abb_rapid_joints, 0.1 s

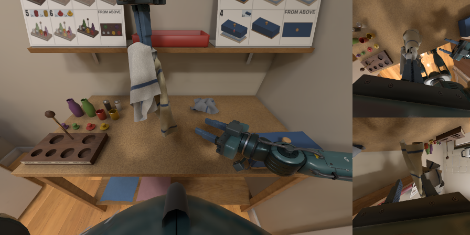R joints 81 73 -106 144 -25 -25 -84, 393 -93 225, 66 73 -16, -74 67 -3, 50. L joints 134 12 -106 60 130 -108 10, 475 81 454, -1 1 -100, -61 -79 0, 3. Torso joints 335. Base. Head 0 41. Camera 113 0 511, 75 0 -66, 0 -100 0
T_ROB_R: MoveAbsJ [80.7,73.3,-105.6,144.2,-24.6,-25.4,-84.0], vmax, fine, tool0;
T_ROB_R: g_MoveTo 49.7;
T_ROB_L: MoveAbsJ [134.3,12.4,-106.4,59.8,130.3,-107.7,9.6], vmax, fine, tool0;
T_ROB_L: g_MoveTo 3.1;
Set_torso [335.4];
Set_base [0.0,0.0,0.0];
Set_head [0.1,41.4];

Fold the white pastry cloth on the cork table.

T_ROB_R: MoveAbsJ [79.3,69.9,-104.9,144.1,-25.3,-30.7,-83.3], vmax, fine, tool0;
T_ROB_L: MoveAbsJ [134.0,10.8,-107.3,56.7,130.5,-108.0,15.8], vmax, fine, tool0;
T_ROB_L: g_MoveTo 0.0;
Set_base [-0.1,0.1,0.0];
